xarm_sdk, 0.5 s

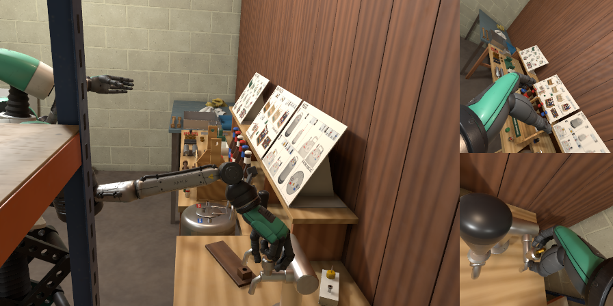R 383 -783 1012, -2 0 -100, 47 -88 -1, 32, tips 14 23 124, 24 70 126, 6 71 125, -10 40 62, -22 39 56. L 473 147 1278, 72 -69 -8, -69 -72 2, 96, tips 15 12 123, 21 -106 124, 4 -106 125, -13 -107 122, -28 -104 102. Base. Camera -160 -1253 1494, 62 72 -31, 77 -64 6
right.set_servo_cartesian([382.8, -783.2, 1011.9, -179.4, 0.8, 28.2])
right.set_gripper_position(287)
right.move_thumb(13.7, 23.2, 124.3)
right.move_index(23.9, 70.3, 125.6)
right.move_middle(5.6, 70.9, 125.5)
right.move_ring(-9.8, 39.9, 62.0)
right.move_little(-21.7, 39.5, 56.3)
left.set_servo_cartesian([473.4, 146.7, 1277.7, 164.6, -85.4, -28.7])
left.set_gripper_position(850)
left.move_thumb(15.0, 12.0, 123.1)
left.move_index(21.1, -105.7, 124.2)
left.move_middle(4.0, -106.2, 125.3)
left.move_ring(-12.6, -106.9, 121.5)
left.move_little(-28.1, -104.4, 102.2)
base.move(0.0, 0.0, 0.0)

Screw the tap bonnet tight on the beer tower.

right.set_servo_cartesian([383.0, -785.1, 1012.5, -180.0, 0.1, 67.7])
right.set_gripper_position(190)
right.move_thumb(15.3, 28.0, 124.3)
right.move_index(23.9, 64.4, 125.6)
right.move_middle(6.3, 65.3, 125.2)
right.move_ring(-9.8, 39.9, 66.6)
right.move_little(-20.8, 38.8, 59.1)
left.set_servo_cartesian([474.4, 146.6, 1277.3, 164.4, -85.3, -28.4])
